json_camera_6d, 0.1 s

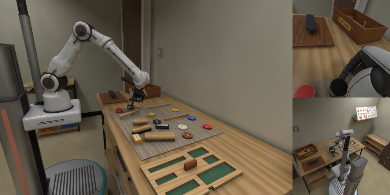R -118 58 1130, -36 87 34, 19 -29 94, 27, tips 21 33 177, 21 100 178, 9 63 90, -14 58 81, -31 59 73. Base. Camera 440, 1 -96 -29
{"arm": {"position": [-0.118, 0.058, 1.130], "rotation": [-0.911, -0.408, 0.064, 0.194, -0.287, 0.938], "gripper": 0.027, "thumb": [0.021, 0.033, 0.177], "index": [0.021, 0.100, 0.178], "middle": [0.009, 0.063, 0.090], "ring": [-0.014, 0.058, 0.081], "little": [-0.031, 0.059, 0.073]}, "base": [0.000, 0.000, 0.000]}

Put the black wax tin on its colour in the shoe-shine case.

{"arm": {"position": [-0.107, 0.016, 1.147], "rotation": [-0.896, -0.427, 0.124, 0.262, -0.281, 0.923], "gripper": 0.012, "thumb": [0.022, 0.047, 0.174], "index": [0.023, 0.086, 0.175], "middle": [0.009, 0.064, 0.089], "ring": [-0.014, 0.060, 0.080], "little": [-0.030, 0.059, 0.073]}, "base": [0.000, 0.000, 0.000]}
